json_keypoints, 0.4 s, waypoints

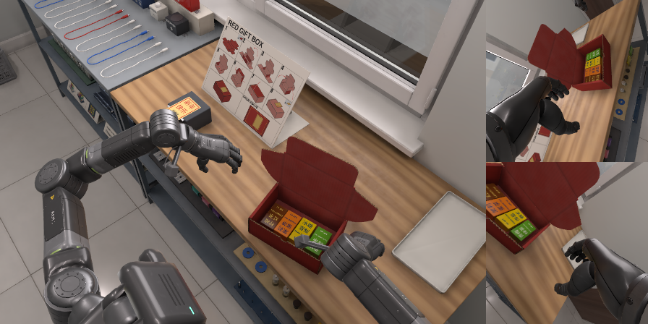R 490 -200 195, 1 -23 -97, 99 12 -1, 65, tips 15 7 125, 21 87 126, 4 87 125, -12 88 121, -27 89 109. L 519 231 217, 21 5 -98, -55 83 -8, 65, tips 15 -7 124, 21 -86 126, 4 -86 125, -13 -87 122, -28 -90 109. Base. Camera -8 -229 1115, 51 37 -78, 58 -81 -1
{"right": {"points": [488.5, -172.0, 312.2, 448.1, -204.8, 196.0, 532.3, -194.8, 194.9], "thumb": [14.8, 7.2, 124.7], "index": [21.0, 86.8, 125.7], "middle": [4.1, 87.2, 125.5], "ring": [-12.3, 87.8, 121.5], "little": [-27.2, 89.2, 109.1]}, "left": {"points": [493.4, 225.3, 334.0, 495.7, 266.1, 213.5, 542.5, 195.7, 220.4], "thumb": [15.1, -6.7, 124.4], "index": [21.1, -86.4, 125.8], "middle": [4.1, -86.5, 125.4], "ring": [-12.6, -87.0, 121.7], "little": [-27.9, -89.5, 109.0]}, "base": [0.0, 0.0, 0.000]}

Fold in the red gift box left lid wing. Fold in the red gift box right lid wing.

{"right": {"points": [514.5, -187.8, 336.6, 494.3, -237.3, 221.0, 565.1, -190.0, 219.7], "thumb": [14.9, 6.9, 124.8], "index": [21.0, 87.3, 125.7], "middle": [4.1, 87.5, 125.5], "ring": [-12.3, 87.6, 121.5], "little": [-27.2, 89.0, 109.1]}, "left": {"points": [562.2, 208.8, 355.5, 593.8, 257.6, 242.2, 606.0, 173.6, 241.3], "thumb": [15.0, -7.0, 124.3], "index": [21.1, -86.1, 125.8], "middle": [4.1, -86.3, 125.4], "ring": [-12.5, -86.7, 121.7], "little": [-27.8, -89.7, 109.0]}}
